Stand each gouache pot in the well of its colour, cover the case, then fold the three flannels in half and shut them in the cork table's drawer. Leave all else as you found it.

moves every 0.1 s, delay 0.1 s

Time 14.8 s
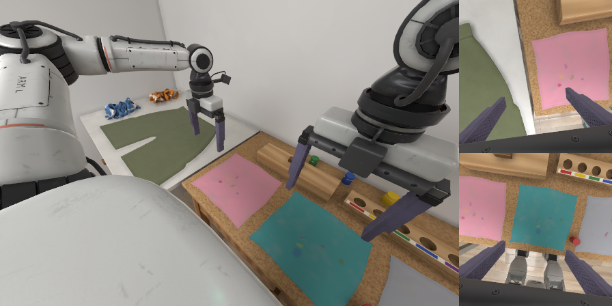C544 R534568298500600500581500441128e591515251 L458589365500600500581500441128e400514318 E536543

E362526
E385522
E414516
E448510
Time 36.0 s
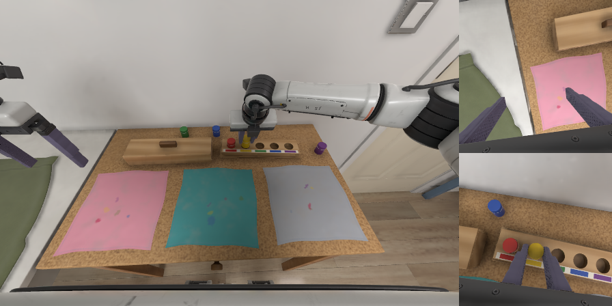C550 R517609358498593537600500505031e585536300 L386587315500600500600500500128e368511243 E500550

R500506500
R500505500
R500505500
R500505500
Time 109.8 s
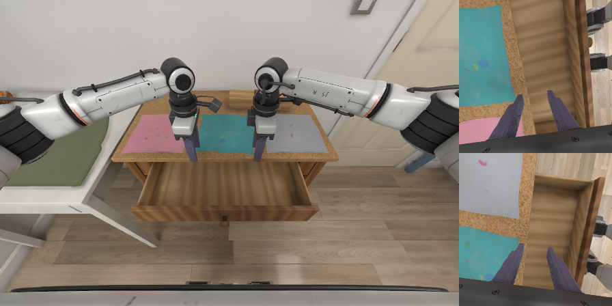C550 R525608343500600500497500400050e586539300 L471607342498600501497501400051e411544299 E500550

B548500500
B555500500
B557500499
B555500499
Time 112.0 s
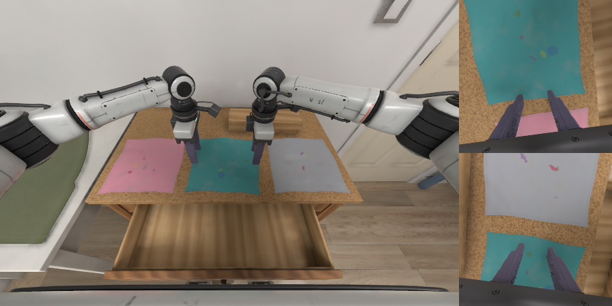C550 R524615342500600499496500400050e586543299 L471615344500600500496500400051e412548298 E500550

R500515500 L500516501
R500510500 L500511500500500500500
R500506500 L500507500
R500503500 L500503500
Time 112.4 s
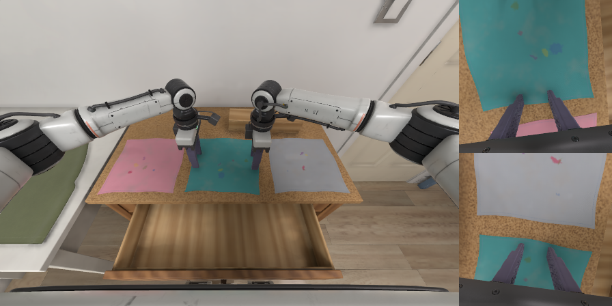C550 R524621342500600500496500400050e585546299 L471621344500600500495500400051e412551297 E500550

hold
hold
hold
R500500500 L500501500
R500502500 L500502500
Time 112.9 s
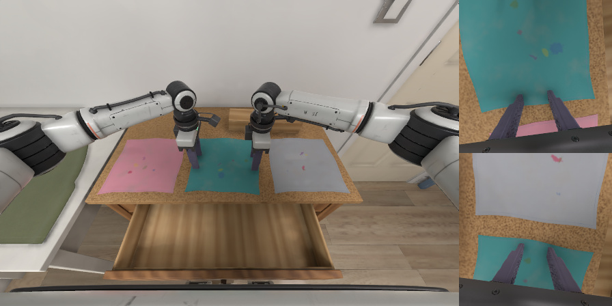C550 R524622342500600500496500400050e585546299 L471622344500600500496500400051e412551297 E500550

R500503500 L500503500
R500504500 L500504500
R500504500 L500504500
R500503500 L500505500500500500497
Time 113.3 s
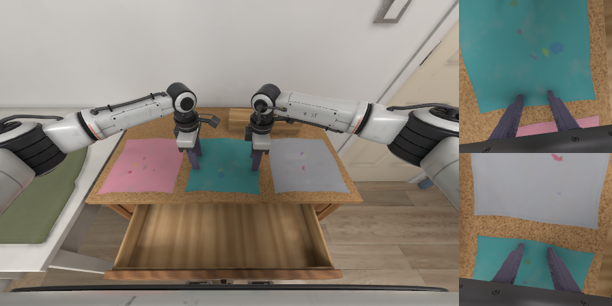C550 R524623342500600500496500400050e585547299 L471623344500600500496500400051e412551297 E500550

R500503500
R500504500
L500505500500500500508
L500504500
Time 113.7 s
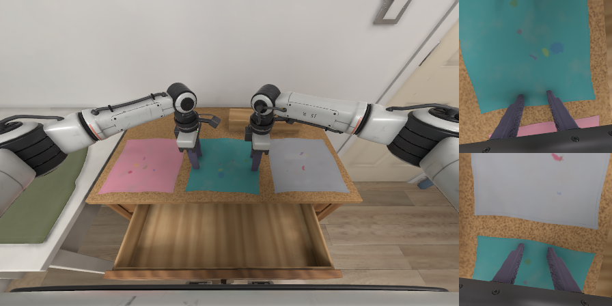C550 R524623342500600500496500400050e585547299 L471623344500600500496500400049e412551297 E500550

R500504500500500500494 L500504500500500500494
hold
hold
R500503500
hold
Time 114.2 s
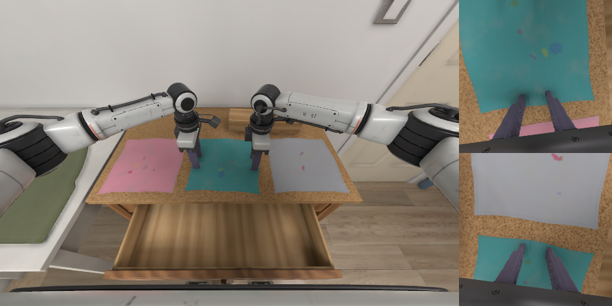C550 R524623342500600500496500400044e585547299 L471623344500600500496500400044e412551297 E500550

hold
R500503500500500500494 L500505500500500500494
hold
L500504500
hold
R500504500500500501494 L500504501500500499494
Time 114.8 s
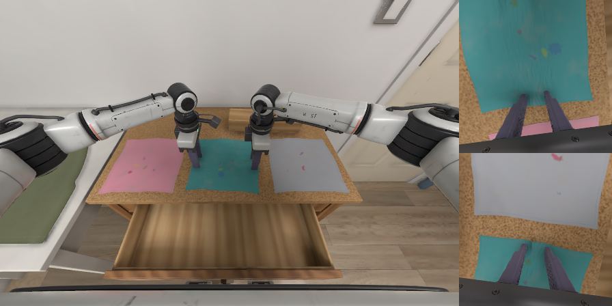C550 R524623342500600500496500400039e585547299 L471623344500600500496500400038e412551297 E500550

hold
hold
R500503501 L500505500
R500503500500500500494 L500505500500500500494
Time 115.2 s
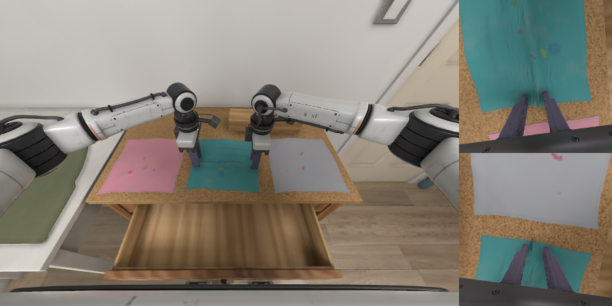C550 R524623342500600500496500400033e586547299 L471623344500600500496500400033e412551297 E500550

R500504500
hold
L499504501
R500504500499500500494 L499504501500500500494
hold
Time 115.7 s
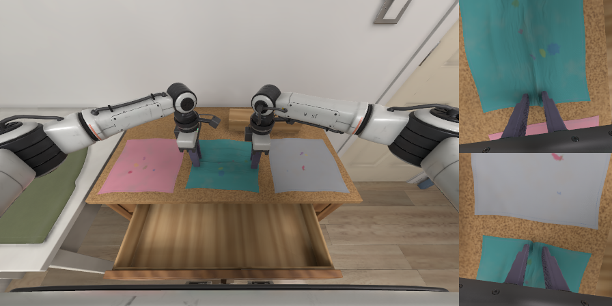C550 R524623342500600500496500400022e585547299 L471623344500600500496500400022e412551297 E500550

L500505500
hold
R500505500500500500494 L499505500500500500494
hold
